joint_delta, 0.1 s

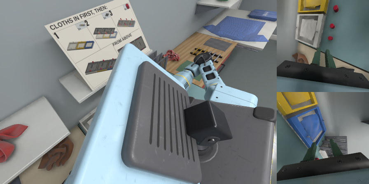R joints 111 66 -115 140 6 -90 18, 478 -335 139, 83 -32 -45, 42 -16 89, 45. L joints 103 49 -87 133 52 -74 -13, 464 135 134, 51 -22 -83, -83 11 -54, 16. Torso joints 434. Base. Camera 130 160 821, 44 -48 -76, -80 -59 -9

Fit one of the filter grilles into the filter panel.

R482543467484411486523500 L499499499499499500500500 T501 B500500500
